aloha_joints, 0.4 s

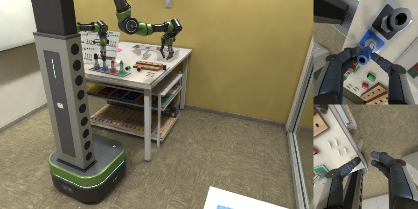R joints 33 12 79 38 -103 76, 483 -404 937, 0 0 -100, -25 -97 0, 24, tips 0 -21 145, 12 20 147, -12 20 147. L joints -21 -6 93 -21 -72 -124, 408 105 881, -22 -12 -97, 83 50 -25, 22, tips 0 20 145, 12 -19 146, -12 -18 147. Torso joints 807. Base. Camera -1124 -1146 1437, 80 40 -45, 46 -89 2
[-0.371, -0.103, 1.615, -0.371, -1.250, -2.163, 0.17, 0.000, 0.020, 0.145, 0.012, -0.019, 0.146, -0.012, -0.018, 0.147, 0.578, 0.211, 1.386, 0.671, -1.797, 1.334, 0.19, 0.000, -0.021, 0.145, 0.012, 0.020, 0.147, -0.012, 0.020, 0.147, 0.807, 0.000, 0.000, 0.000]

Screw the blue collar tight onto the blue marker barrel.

[-0.350, -0.115, 1.626, -0.088, -1.066, -2.943, 0.06, 0.000, 0.011, 0.142, 0.012, -0.011, 0.144, -0.012, -0.011, 0.144, 0.578, 0.210, 1.386, 0.671, -1.797, 1.334, 0.19, 0.000, -0.021, 0.145, 0.012, 0.020, 0.146, -0.012, 0.020, 0.147, 0.807, 0.000, 0.000, 0.000]
